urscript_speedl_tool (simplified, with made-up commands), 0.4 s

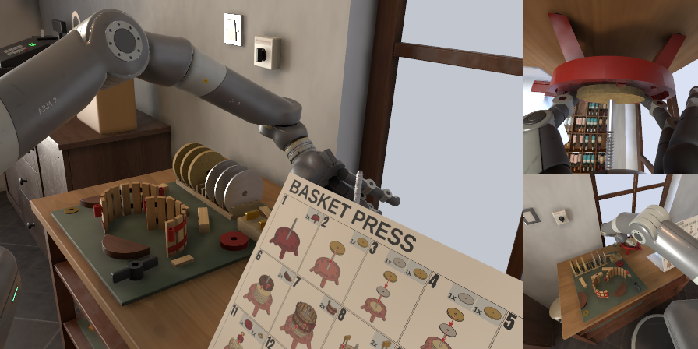R 184 436 798, 50 64 -58, 76 0 65, 107, tips 0 -67 175, 30 126 156, 0 63 179, -30 126 156. Base. Camera 1316, 1 38 93, 100 -3 0

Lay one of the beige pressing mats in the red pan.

speedl(in_tool([-0.001, 0.001, -0.002, 0.00, 0.00, -0.01]), a=5)
rq_move(68)
set_thumb([0.000, -0.002, 0.001])
set_index([0.000, 0.000, 0.000])
set_middle([0.000, 0.056, -0.002])
set_ring([0.000, 0.000, 0.000])
set_base([0.000, 0.000, 0.000])
